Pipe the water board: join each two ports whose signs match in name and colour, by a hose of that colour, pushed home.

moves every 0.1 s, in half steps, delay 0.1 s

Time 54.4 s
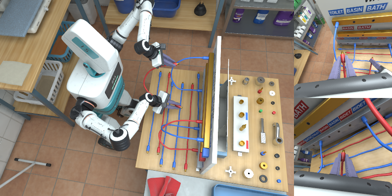C564 R520825393570570516463555425015e444748319 L513775435561578511505510401016e474722502

R589480549514466482500 L568512493509532495500
R567492532508476487500 L564526494508522497500
R542502513505488493500 L558540492504512497500
R526506501503496496500 L553548491
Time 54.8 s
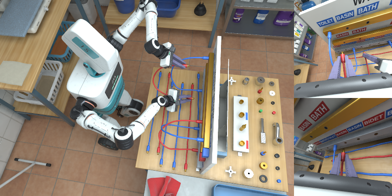C564 R537822403571560537486563424015e448753322 L528779434564576504485517403016e478729506

R518508498 L551552491
R514510498500500500500 L551554491
R514510496 L549554492500502500500
R512510496 L543548492
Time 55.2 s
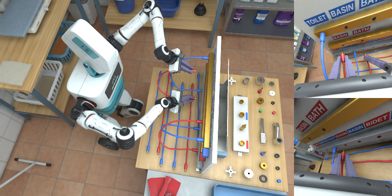C564 R541824403571559538488564424015e449756323 L540791432565576503484518403016e483735504

R510508497 L535540493
R504506497 L522524495
R502502500 L510510499
L504502499
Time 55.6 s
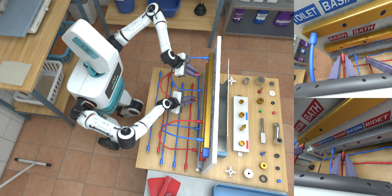C564 R542826403571559538488564424015e450757324 L546798431565576503483518403016e487739502

R500500500
hold
hold
R508498499 L508500499
R516496496 L516498498500500498500
